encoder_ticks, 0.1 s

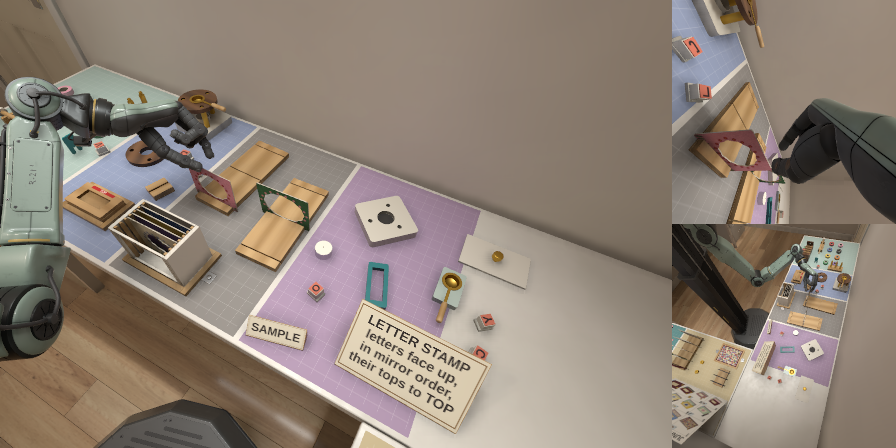R joints -19 19 101 -62 -93 6, 635 -41 140, -11 -72 -68, 92 -33 20, 7, tips 20 38 149, 21 75 150, 8 53 89, -13 48 79. Torso joints 601. Base. Camera 155 -409 619, 61 9 -78, 20 -98 5
1837,2270,3199,1338,993,2121,7,20,38,149,21,75,150,8,53,89,-13,48,79,601,0,0,2048

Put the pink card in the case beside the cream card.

1838,2263,3191,1341,1006,2136,7,19,38,149,21,75,150,8,52,89,-13,48,79,601,0,0,2048
